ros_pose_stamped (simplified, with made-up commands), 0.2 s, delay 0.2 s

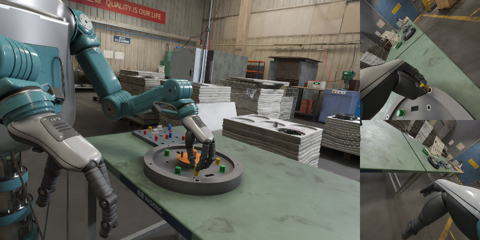R 473 -206 137, 0 0 -100, 100 0 0, 96, tips 15 -12 123, 21 106 124, 4 106 125. L 557 155 87, 0 0 -100, -94 33 0, 5, tips 15 -36 124, 24 -56 126, 6 -57 125. Base. Camera 694 -434 342, -31 93 -21, 94 34 9
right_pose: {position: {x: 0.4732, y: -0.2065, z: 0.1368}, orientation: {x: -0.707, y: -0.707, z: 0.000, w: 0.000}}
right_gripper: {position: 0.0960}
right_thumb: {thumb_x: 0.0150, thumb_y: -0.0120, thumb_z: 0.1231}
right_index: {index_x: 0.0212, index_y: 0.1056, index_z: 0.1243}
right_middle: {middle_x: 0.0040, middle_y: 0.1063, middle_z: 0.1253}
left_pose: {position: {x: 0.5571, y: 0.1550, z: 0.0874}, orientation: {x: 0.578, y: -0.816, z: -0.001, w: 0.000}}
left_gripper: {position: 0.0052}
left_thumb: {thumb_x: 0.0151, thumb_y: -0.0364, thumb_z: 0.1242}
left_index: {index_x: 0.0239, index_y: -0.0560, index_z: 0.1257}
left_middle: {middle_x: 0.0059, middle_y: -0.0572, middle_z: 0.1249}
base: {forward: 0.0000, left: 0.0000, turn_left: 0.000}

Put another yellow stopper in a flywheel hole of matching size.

right_pose: {position: {x: 0.4735, y: -0.2063, z: 0.1372}, orientation: {x: -0.707, y: -0.707, z: 0.000, w: 0.000}}
left_pose: {position: {x: 0.5623, y: 0.1561, z: 0.0712}, orientation: {x: 0.578, y: -0.816, z: -0.001, w: 0.001}}
left_gripper: {position: 0.0000}
left_thumb: {thumb_x: 0.0170, thumb_y: -0.0516, thumb_z: 0.1190}
left_index: {index_x: 0.0218, index_y: -0.0473, index_z: 0.1226}
left_middle: {middle_x: 0.0057, middle_y: -0.0507, middle_z: 0.1220}
base: {forward: -0.0001, left: 0.0000, turn_left: 0.000}
